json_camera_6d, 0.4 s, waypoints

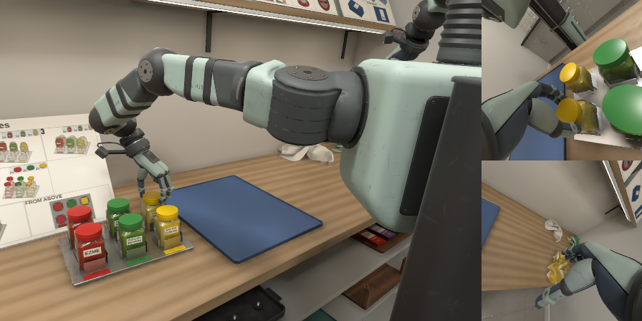R 390 -190 895, -7 94 33, -4 -33 94, 81, tips 13 -10 103, 18 89 104, 3 90 105, -11 90 102. L -225 92 873, -7 94 33, -94 -17 28, 45, tips 12 -7 105, 20 -65 105, 5 -65 105, -8 -36 47. Base. Camera 485, 7 -94 -33
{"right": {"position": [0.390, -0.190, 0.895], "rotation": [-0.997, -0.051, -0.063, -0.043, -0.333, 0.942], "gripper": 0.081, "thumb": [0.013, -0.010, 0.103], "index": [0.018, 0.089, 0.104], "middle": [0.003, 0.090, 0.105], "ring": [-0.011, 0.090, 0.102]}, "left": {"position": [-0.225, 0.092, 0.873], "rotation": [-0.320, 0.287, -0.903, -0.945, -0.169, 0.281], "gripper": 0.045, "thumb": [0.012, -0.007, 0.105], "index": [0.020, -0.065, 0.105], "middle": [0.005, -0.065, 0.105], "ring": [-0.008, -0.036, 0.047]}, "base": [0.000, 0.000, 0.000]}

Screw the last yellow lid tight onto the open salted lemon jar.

{"right": {"position": [0.390, -0.190, 0.895], "rotation": [-0.997, -0.051, -0.064, -0.043, -0.333, 0.942], "gripper": 0.081, "thumb": [0.013, -0.010, 0.103], "index": [0.018, 0.089, 0.104], "middle": [0.003, 0.090, 0.105], "ring": [-0.011, 0.090, 0.102]}, "left": {"position": [-0.224, 0.094, 0.874], "rotation": [-0.312, 0.291, -0.905, -0.948, -0.162, 0.274], "gripper": 0.048, "thumb": [0.012, -0.005, 0.105], "index": [0.020, -0.066, 0.106], "middle": [0.005, -0.066, 0.105], "ring": [-0.008, -0.035, 0.048]}, "base": [0.000, 0.000, 0.000]}
